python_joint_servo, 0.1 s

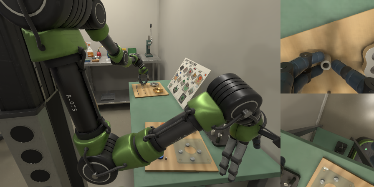R joints 14 1 127 23 -84 149, 515 -280 172, 17 -3 -98, -91 -38 -15, 126, tips 0 -75 146, 12 74 147, -12 74 147. L joints 65 44 40 40 -85 88, 413 761 37, 0 0 -100, 92 -40 0, 10, tips 0 15 145, 12 -13 147, -12 -13 147. Torso joints 691. Base. Camera 191 -540 515, 13 90 -41, 99 -16 -3
right.servo_j([0.242, 0.025, 2.214, 0.402, -1.472, 2.605])
right.gripper.move(0.126)
right.move_thumb(0.000, -0.075, 0.146)
right.move_index(0.012, 0.074, 0.147)
right.move_middle(-0.012, 0.074, 0.147)
left.servo_j([1.131, 0.772, 0.707, 0.700, -1.481, 1.534])
left.gripper.move(0.010)
left.move_thumb(0.000, 0.015, 0.145)
left.move_index(0.012, -0.013, 0.147)
left.move_middle(-0.012, -0.013, 0.147)
torso.move(0.691)
base.move(0.000, 0.000, 0.000)

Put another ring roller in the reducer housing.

left.gripper.move(0.004)
left.move_thumb(0.000, 0.013, 0.145)
left.move_index(0.012, -0.010, 0.147)
left.move_middle(-0.012, -0.008, 0.147)
